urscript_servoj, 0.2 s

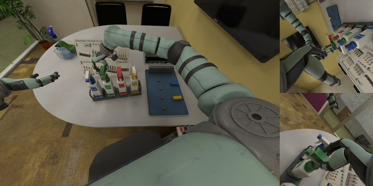R joints 80 36 -63 77 113 -69 -1, 554 -5 266, -1 1 -100, 31 95 0, 20, tips 13 24 104, 20 56 105, 6 56 105. L joints 31 71 -21 110 132 -41 -113, 520 218 340, 87 -35 -35, 38 93 0, 73, tips 13 3 104, 18 -82 105, 3 -82 105. Torso joints 285. Base. Head -24 53. Camera 104 -29 650, 49 -24 -84, -40 -92 4
servoj([1.3958, 0.6367, -1.0946, 1.3390, 1.9647, -1.2018, -0.0262]) # right
rq_move(192) # right
set_thumb([0.013, 0.024, 0.104]) # right
set_index([0.020, 0.056, 0.105]) # right
set_middle([0.006, 0.056, 0.105]) # right
servoj([0.5406, 1.2416, -0.3734, 1.9236, 2.3103, -0.7222, -1.9779]) # left
rq_move(24) # left
set_thumb([0.013, 0.003, 0.104]) # left
set_index([0.018, -0.082, 0.105]) # left
set_middle([0.003, -0.082, 0.105]) # left
set_torso([0.285])
set_base([0.000, 0.000, 0.0000])
set_head([-0.4138, 0.9181])

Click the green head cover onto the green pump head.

servoj([1.3749, 0.6275, -1.0931, 1.3310, 1.9555, -1.1881, -0.0495]) # right
rq_move(237) # right
set_thumb([0.014, 0.041, 0.099]) # right
set_index([0.019, 0.047, 0.103]) # right
set_middle([0.005, 0.047, 0.102]) # right
set_middle([0.003, -0.083, 0.105]) # left
set_base([0.000, 0.000, 0.0002])
